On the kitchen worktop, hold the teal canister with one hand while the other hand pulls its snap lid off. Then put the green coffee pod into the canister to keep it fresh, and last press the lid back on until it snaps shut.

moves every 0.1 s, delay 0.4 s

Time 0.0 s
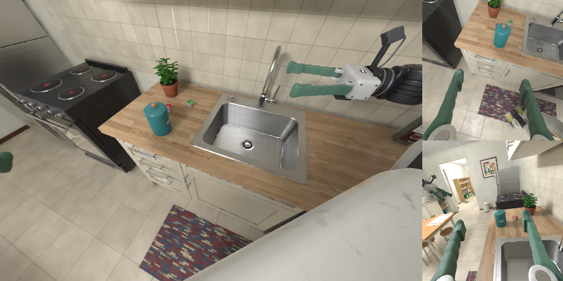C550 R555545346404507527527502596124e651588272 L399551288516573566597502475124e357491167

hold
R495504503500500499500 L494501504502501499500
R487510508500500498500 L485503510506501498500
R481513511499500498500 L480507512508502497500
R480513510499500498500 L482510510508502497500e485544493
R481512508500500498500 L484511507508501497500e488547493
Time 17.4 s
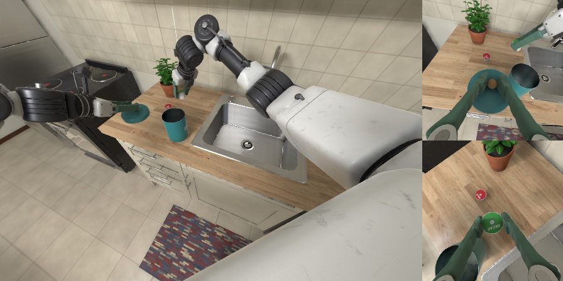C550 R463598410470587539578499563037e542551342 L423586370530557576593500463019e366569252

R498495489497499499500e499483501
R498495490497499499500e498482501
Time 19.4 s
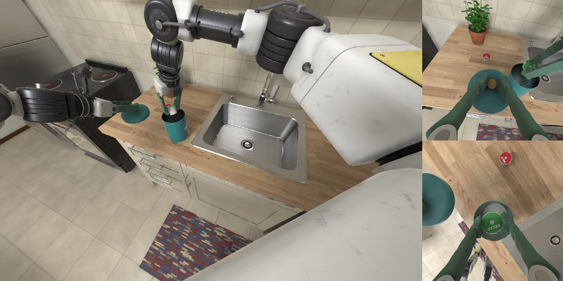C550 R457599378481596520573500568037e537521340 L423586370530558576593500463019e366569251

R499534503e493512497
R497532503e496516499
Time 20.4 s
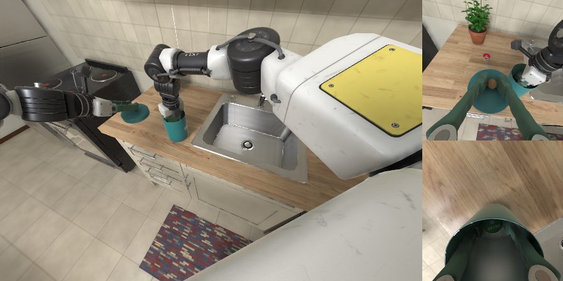C550 R455629380488599512574500568037e525533335 L423586370530557576593500463019e366569252

hold
hold
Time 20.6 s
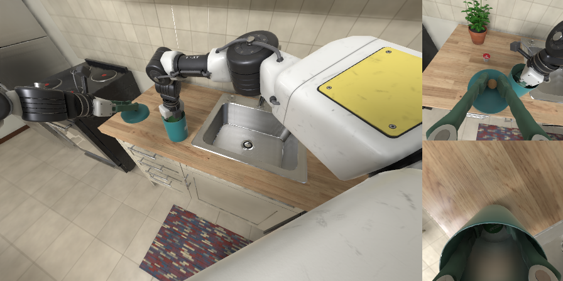C550 R455630380488598513574500568049e525533336 L423586370530557576593500463019e366569252

R501488499502500501500
R501475498503500502500
R502463498504500503500
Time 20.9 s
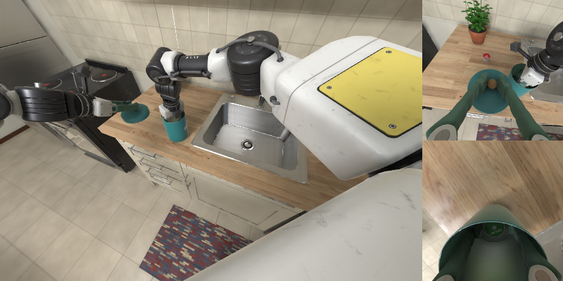C550 R455630380488598513574500568049e525533336 L423586370530557576593500463019e366569252

R503459496504500504500
R503455497504500505500
R504456497504500505500
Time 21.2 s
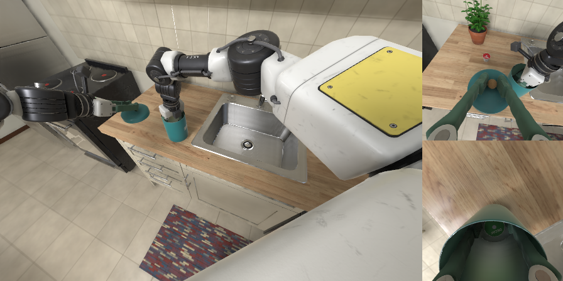C550 R455626380487598514574500568050e529529337 L423586370530557576593500463019e367569252

R506458497505499506500
R509463496506497507500
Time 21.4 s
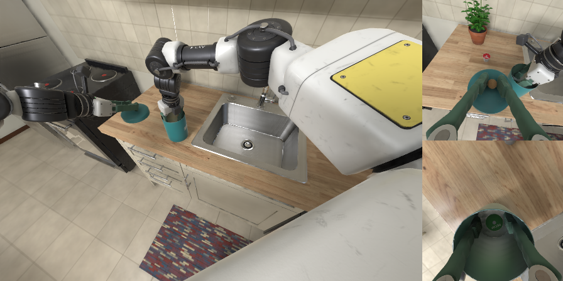C550 R456618380485597518574499567050e534524339 L423586370530557576593500463019e366569252

R516477495506493509500
R522492495507490512500e565502512 L502500500
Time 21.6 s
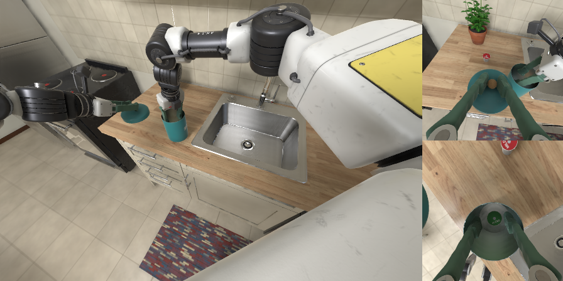C550 R456609379481596521574500567050e540519341 L423586370530557576593500463019e366569252

R525501495507488513500e571512510 L510500503
R525501494507488513500e570516505 L521500505
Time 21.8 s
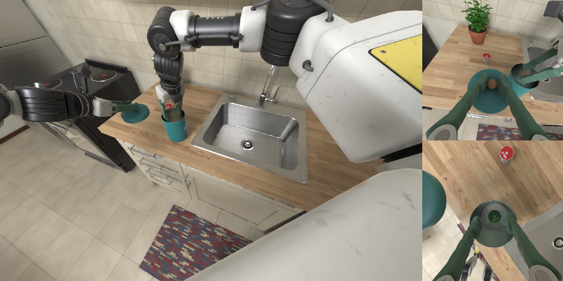C550 R458600378476594525573500568050e548515342 L423586370530557576593500463019e367569252

R525501494507488513500e568520500 L532501508
R524501493507488514505 L540502509
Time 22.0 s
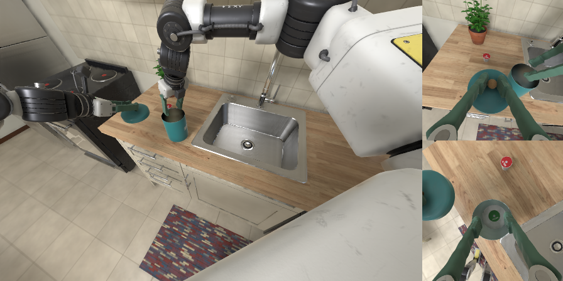C550 R461596377468591528569502573050e561515345 L423586370530557576593500463019e367569252

R523505493506488514500 L546504510
R521505495507488514527 L547501511
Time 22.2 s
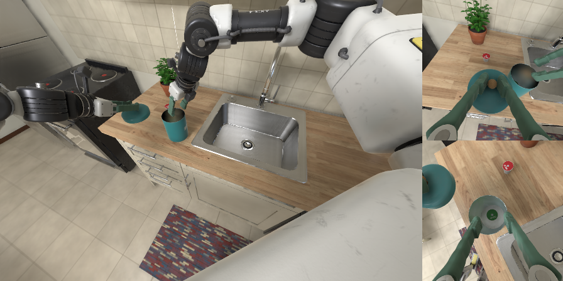C550 R467596376457585530562503578050e575518346 L425586371530557576593500463019e368569254

R516512496507488513500 L545501511
R509518496507488513540 L540502510
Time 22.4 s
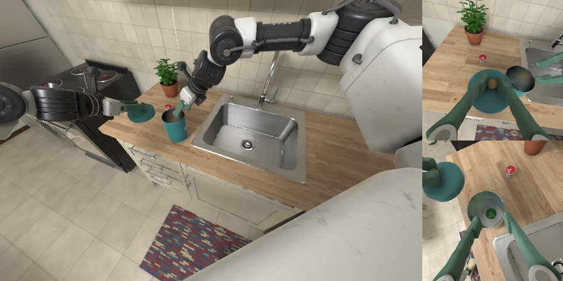C550 R472597375447579531555504584050e589524346 L433588373530558576593500463019e373571258

R503523497507488513534 L528507506
R501524499507489513534 L515511503
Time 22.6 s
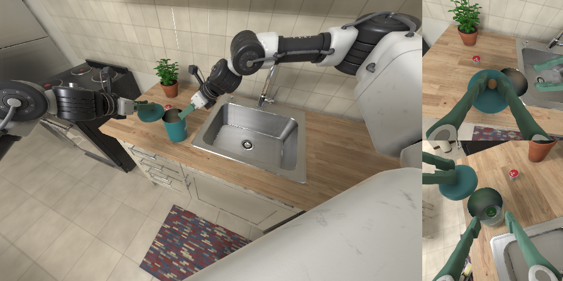C550 R476598374437572529547505588057e602530343 L443588376530558576593500463019e378571263

R501521500506492511500 L506508501
R500515500504494508500
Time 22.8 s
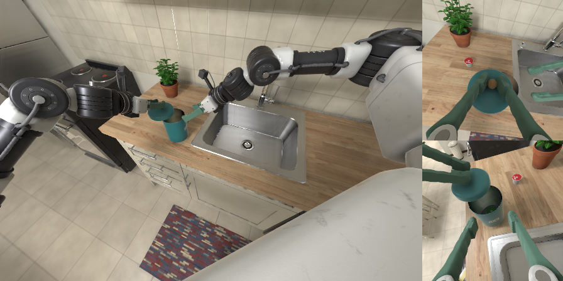C550 R479601373428564527539504592082e610537340 L452589378530558576593500463019e383571268

R500507500
hold
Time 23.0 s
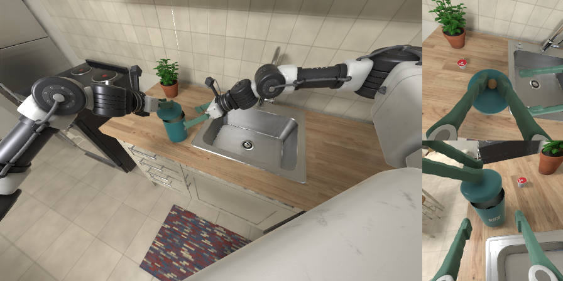C550 R480606372421556524531502595111e614544338 L457590379530558576593500463019e386572269

R500500500500500501500 L500500500
hold
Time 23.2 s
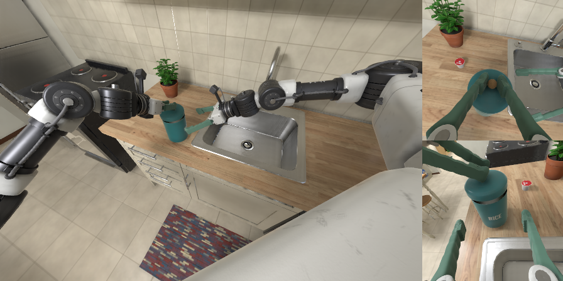C550 R480610372416549522525500597124e616549336 L458592379530557576593500463019e386573269

R500501500
L500501500
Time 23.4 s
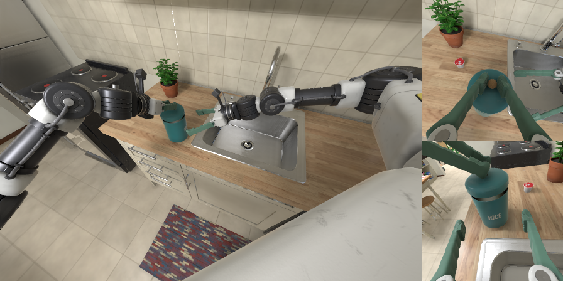C550 R480611372414547520523500597124e616549336 L458592379530557576593500463019e386573269

L500505500
L500509501
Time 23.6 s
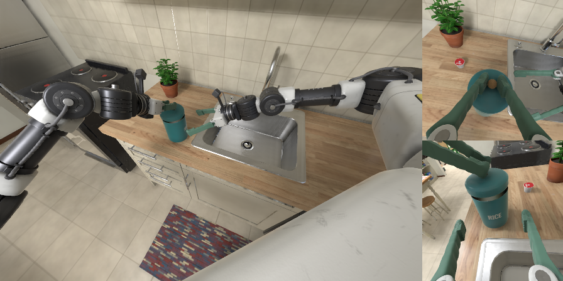C550 R480611372414547520523500597124e617550336 L458592379530557576593500463019e386573269

L500512501
L500512500
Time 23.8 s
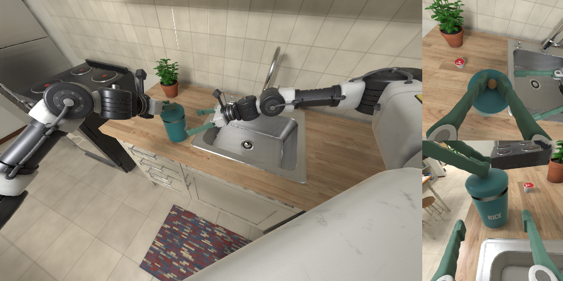C550 R480611372414547520523500597124e617550336 L458592379530557576593500463019e386573269

L500511499e500510498
Re500498502 L500509500
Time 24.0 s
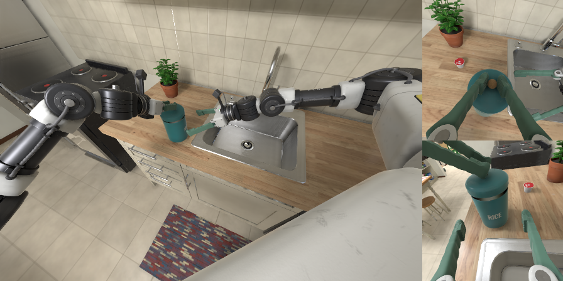C550 R480611372414547520523500597124e617550336 L458593379530557576593500463019e386574269

L500508500
L500507500
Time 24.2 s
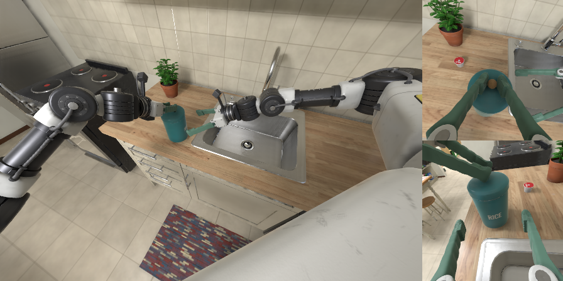C550 R480611372414547520523500597124e617550336 L458596380530558576593500463019e386575268

R500501500 L500508500
hold
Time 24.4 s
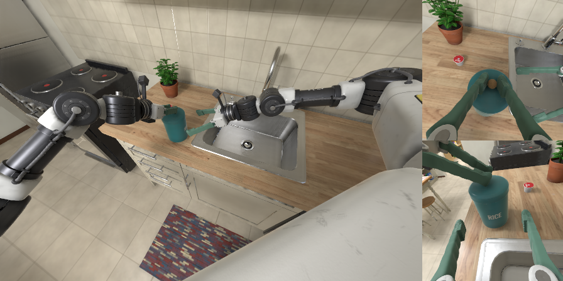C550 R480610372414547520523500597124e617549336 L459597379530557576593500463019e387577267

L500506500
L500504500499500500511
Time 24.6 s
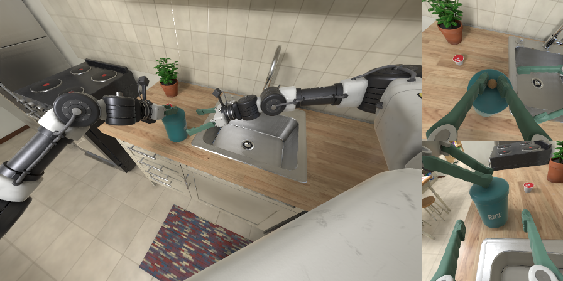C550 R480609372414547521523500597124e617548336 L459597379530557576593500463019e386577267

hold
hold
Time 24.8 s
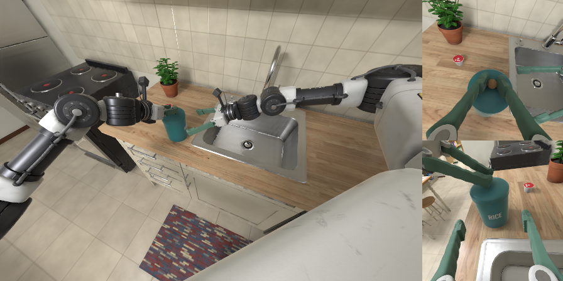C550 R480610372414547521523500597124e617548337 L459597379530557577593500463019e386577267

hold
hold
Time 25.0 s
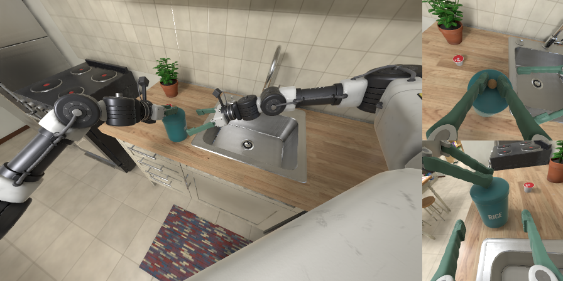C550 R480610372414547520523500597124e617548336 L459597379530557577593500463019e386577267

hold
L498494498499500501514
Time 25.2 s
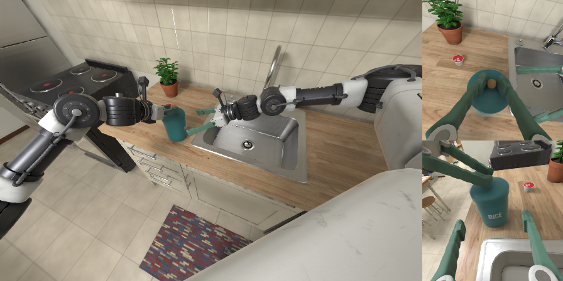C550 R480610372414547520523500597124e617548336 L459597379530557577593500463030e386577267

L496483493499500501537
L493473484500500500500
R498501500 L489470473500500500539
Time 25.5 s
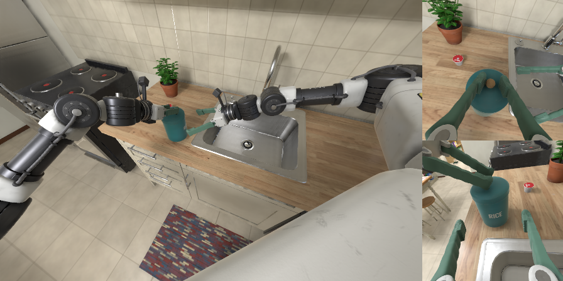C550 R480610372414547521523500597124e617548336 L459597379530557577593500463030e386577267

R489505502 L486469465
R479511505 L484471461500500500536
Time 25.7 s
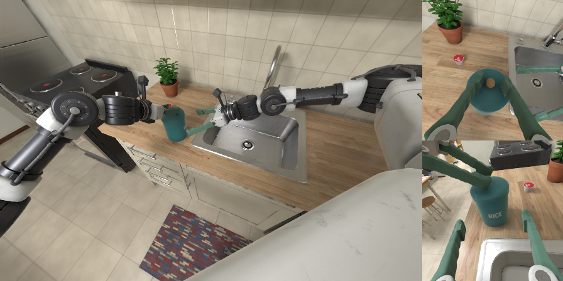C550 R480610372414547520523500597124e617548336 L458594378530557576593500463052e386574267

R469516508 L484474461e474476487
R463520509 L484475464499500500523e469462485
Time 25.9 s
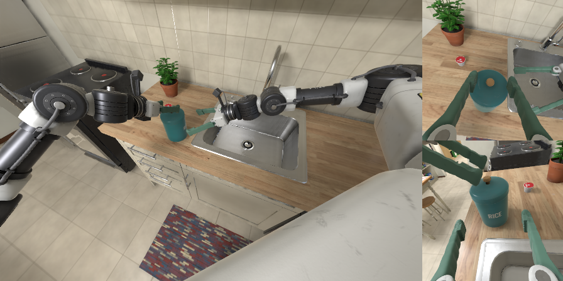C550 R480610372414547520523500597124e616548336 L456588372530557576593500463078e382572266

R461520509 L488480471e471460486
R463520509 L492487479e479468489
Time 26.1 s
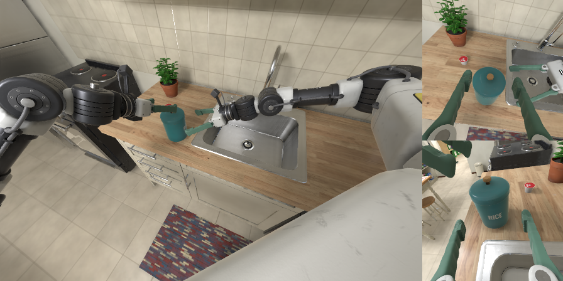C550 R476612373414547520523500597124e612550338 L453581364530557577593500463101e377569264

R470517508 L496494489e489482494
R477512507 L499497497499501500500
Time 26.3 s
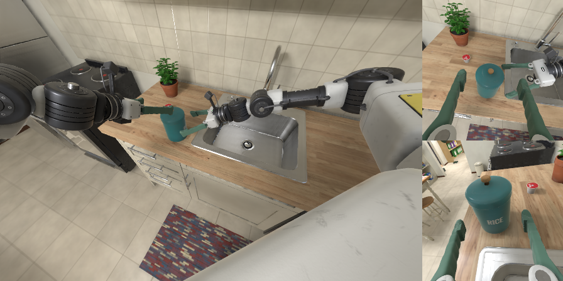C550 R468616375414547520523500597124e604553341 L449576356530556577593500464122e371563260

R488507504
hold
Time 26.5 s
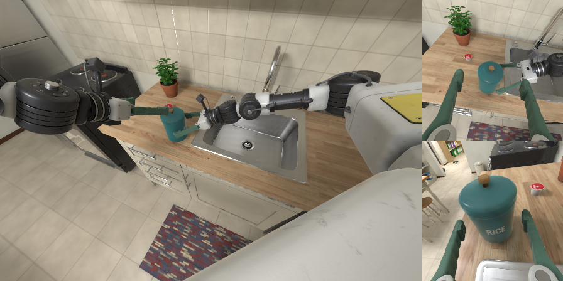C550 R460621377414547520523500597124e596556343 L448573352530557577593500464124e366556258

hold
R500500499500500500460
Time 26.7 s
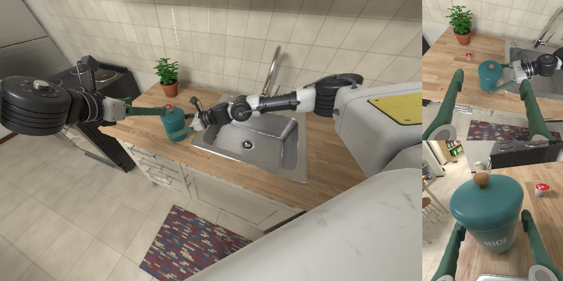C550 R455623378414547520523500597124e590558344 L447572351530557576593500463124e365554257

R500500500500500500460 L500500500
R500501500500500500460
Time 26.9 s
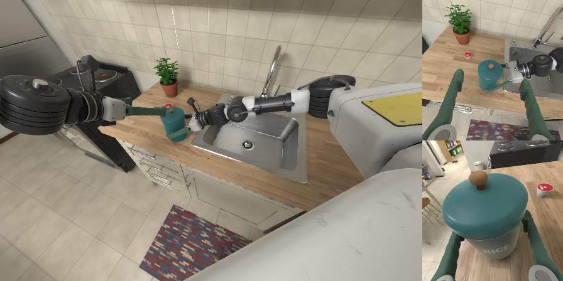C550 R454624379414547520523500597124e589558344 L447572351530557576593500463124e366554257

R500500500500500500460
R500500500500500500490
